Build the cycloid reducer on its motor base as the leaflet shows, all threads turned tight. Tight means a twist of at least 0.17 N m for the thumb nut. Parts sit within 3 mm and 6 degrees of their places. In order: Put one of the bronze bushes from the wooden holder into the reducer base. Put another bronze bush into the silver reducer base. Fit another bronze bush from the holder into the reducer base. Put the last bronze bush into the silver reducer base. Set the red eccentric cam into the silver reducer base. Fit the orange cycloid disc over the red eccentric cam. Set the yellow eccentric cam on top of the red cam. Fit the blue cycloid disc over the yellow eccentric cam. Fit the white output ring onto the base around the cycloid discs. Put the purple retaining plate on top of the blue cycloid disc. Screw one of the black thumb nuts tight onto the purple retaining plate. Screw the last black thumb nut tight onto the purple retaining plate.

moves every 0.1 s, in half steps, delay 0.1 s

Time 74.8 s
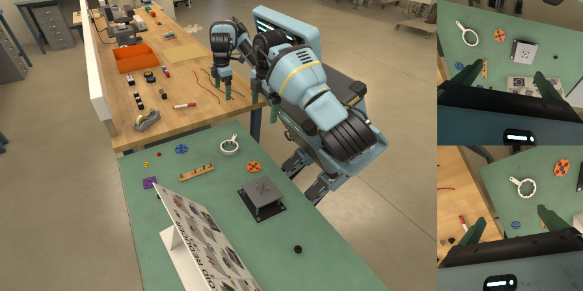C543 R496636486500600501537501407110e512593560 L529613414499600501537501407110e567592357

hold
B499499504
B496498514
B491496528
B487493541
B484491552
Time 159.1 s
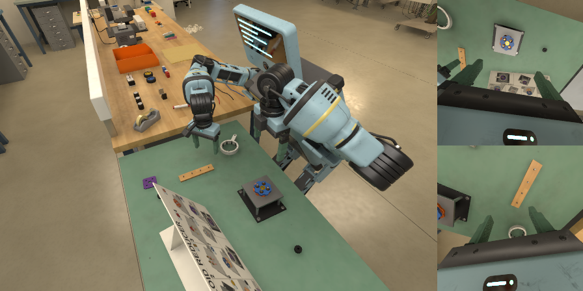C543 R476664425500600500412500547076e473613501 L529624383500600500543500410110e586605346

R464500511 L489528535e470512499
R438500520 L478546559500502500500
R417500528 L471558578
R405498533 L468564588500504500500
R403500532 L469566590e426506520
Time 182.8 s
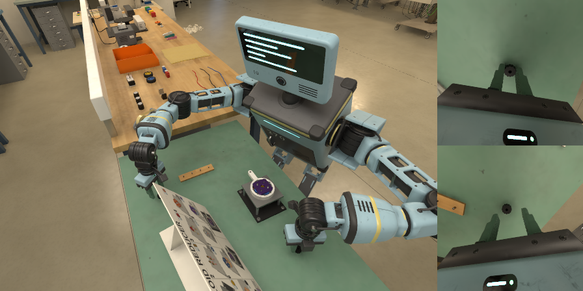C543 R426691396500600500455500411048e449637469 L554699337500600500600500503024e630636330

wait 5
L500496500
L500478500
L499456502
L495434513498496499500e495466504
L488420530499490497500
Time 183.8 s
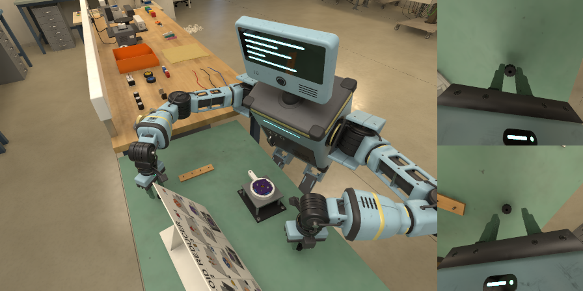C543 R426691396500600500455500411048e449637469 L554693338499600500600501503023e630635331

L476426558501486498500
L467444582501482498500
L461460595500480500500e437458505
L459468603500480500500e430452510
R500498500500498500500 L459472603500480500500
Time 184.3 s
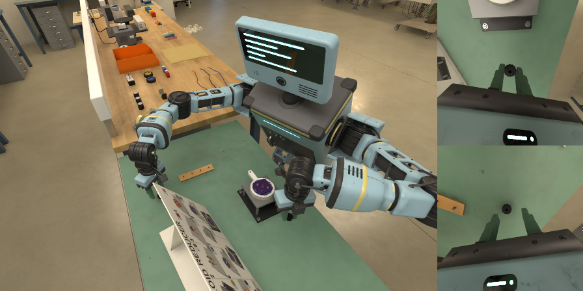C543 R426691396500600500455500411048e449637469 L546677357500600500598500518023e620624332

L457474602500480500500
L459480599500482500500
L464486590502482501500
L475500564502486501500
L486510533500492500500e470488513
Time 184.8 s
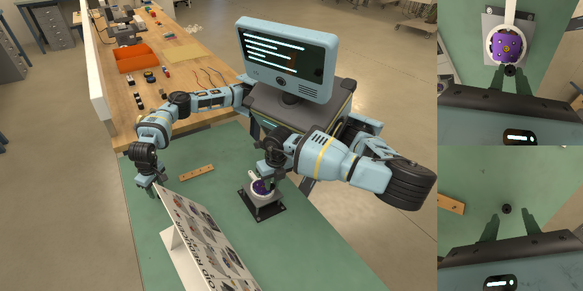C543 R426691396500600500456500410048e449637469 L535671384500600500594500535023e598613337

L495512513502496501500
hold
R500500500
hold
hold
L498502499
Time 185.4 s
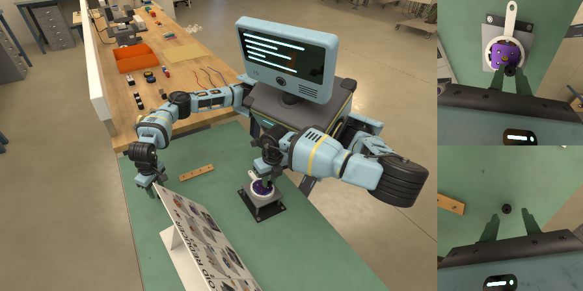C543 R426691396500600500456500410048e449637469 L534673386500600500593500537023e594612339

L500506500
L500508500
L500510500498500499500
L500510500
L500508500
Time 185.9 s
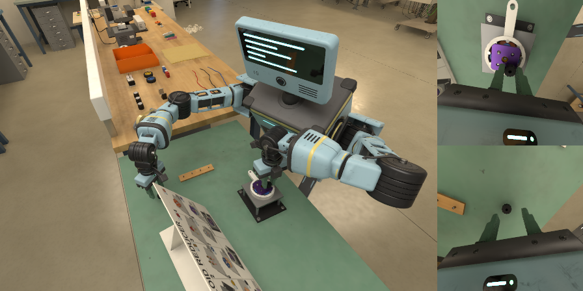C543 R426691396500600500456500410048e449637469 L534675386500600500593500537023e594612339

L500506500
hold
hold
L500500500
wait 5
L500500500502548501500
L500502500503596499500
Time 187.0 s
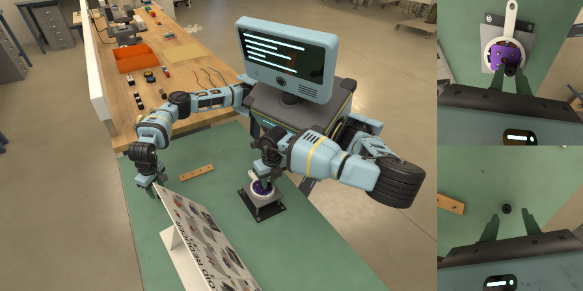C543 R426691396500600500456500410048e449637469 L534675387500600500594500534023e593613339

L500502500503616499500e494528490
L500500500502616501500
L500500500500618500500
L500500500501616498500e492524493
L498500499503616499500
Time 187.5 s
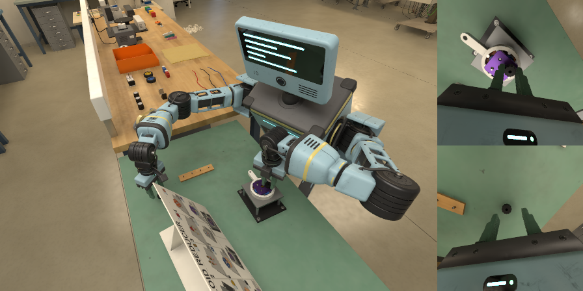C543 R426691395500600500456500410048e449637469 L534675386500600500574500433023e592620336

L498500499502616501500e496520495
L498500499502614501500
L498500499502614501500
L498500499502616501500
L497500501502616501500e495520497
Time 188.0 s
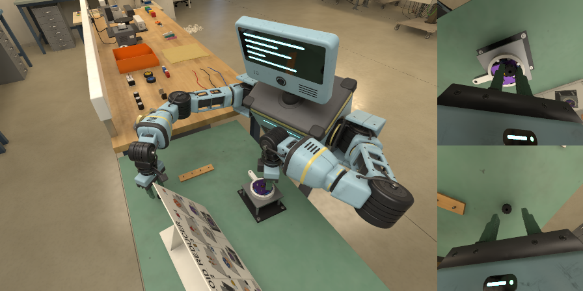C543 R426691396500600500456500410048e449637469 L534675386500600500476500403023e590626335

L497500501502616501500
L497500501503618499500
L497500501503616499500e495520497
L497500501502616501500
L497500501502616501500
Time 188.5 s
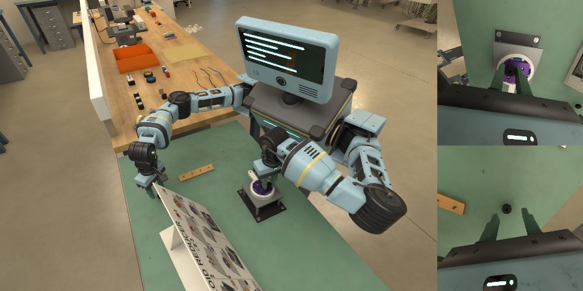C543 R426691395500600500456500410048e449637469 L534675386500600500403500476023e589632334

L496500502502616501500e490520501
L496500502502616501500
L496500502502618501500
L496500502503616499500e493516500
L498500503502616501500
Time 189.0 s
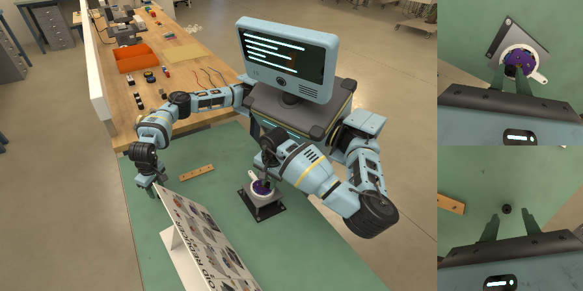C543 R426691395500600500456500410048e449637469 L534675386500600500434500575023e587638334

L498500503502616501500
L498500503502618501500e492520502
L498500503502616501500
L498500503502610501500
L498500503502568501500e497508501
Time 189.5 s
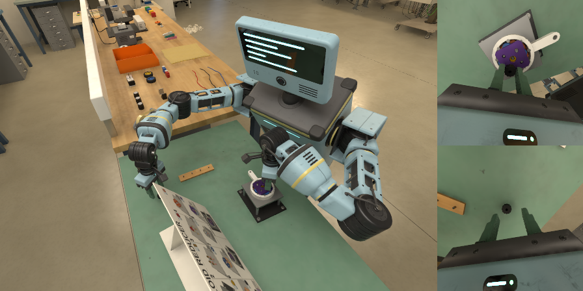C543 R426691396500600500456500410048e449637469 L534676386500600499534501594023e585643334

L498500503503526499500
hold
hold
L500500500500500500500
hold
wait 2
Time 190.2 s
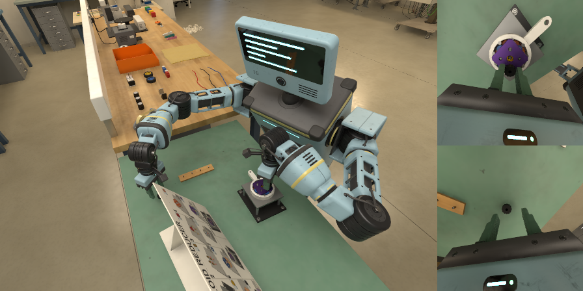C543 R426691396500600500456500410048e449637469 L534676386500600499554500584023e584644334

L499500502500500500510
L499500502500500500505
L500500500500496500500
L500500500502460501500e507482500
L500500500502414501500
L500498500500390500500
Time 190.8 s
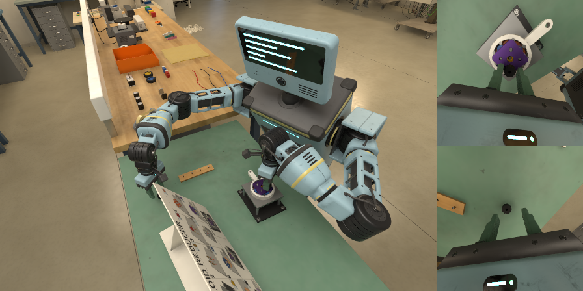C543 R426691396500600500456500410048e449637469 L534676386500600500543500590028e585643334

L500500500498382499500e508476498
L500500500498384499500
L500500500500384500500
L500498500500382500500
L500500500498382499500e510476499
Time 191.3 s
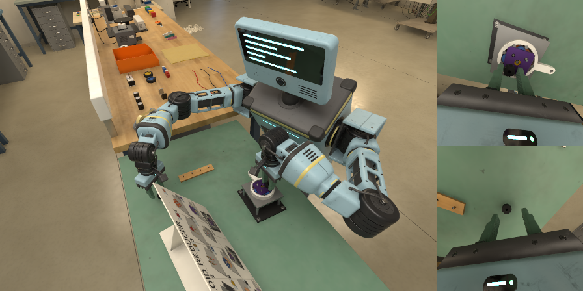C543 R426691396500600500456500410048e449637469 L534675386500600500442500582028e587637334

L500500500498382499500
L500500500498382499500
L500500500500384500500e509480501
L500500500499384502500
L500500500498384499500
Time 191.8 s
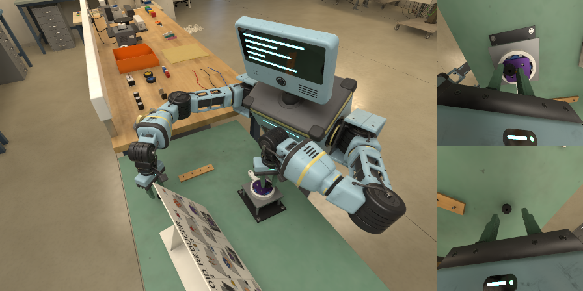C543 R426691396500600500456500410048e449637469 L534675386500600500401500486028e589632334

L500500500498382499500e508474502
L500500500498382499500
L501500498500384500500
L500500500500382500500e510476503
L500500500498384499500
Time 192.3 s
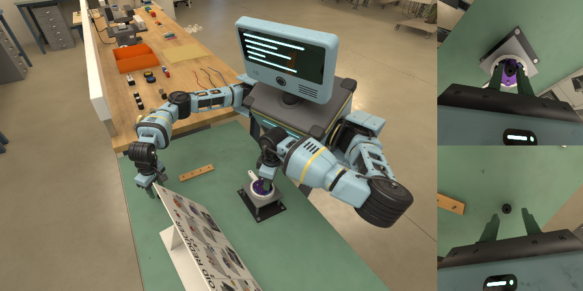C543 R426691396500600500456500410048e449637469 L534675386500600500467500406028e590626335

L500500500498384499500
L500500500499384502500
L501500498499382502500e509472508
L500500500500382500500
L500500500498384499500
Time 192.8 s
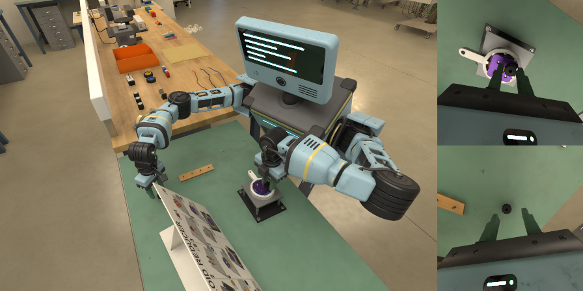C543 R426691395500600500456500410048e449637469 L534675386500600500568500427028e592619336

L500500500498386499500e506472510
L500500500500422500500
L500498500500468500485
hold
hold
